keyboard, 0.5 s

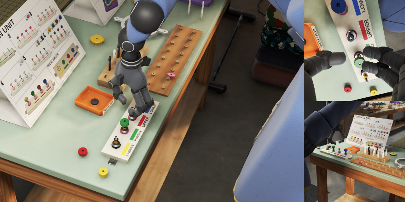R -7 1116 1136, 0 100 0, 72 0 -69, 29, tips 0 -26 159, 15 24 161, -15 25 161. Base. Camera 2071, 4 69 72, 100 -6 0

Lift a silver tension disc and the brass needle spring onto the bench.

> a33 f17 s85 x1
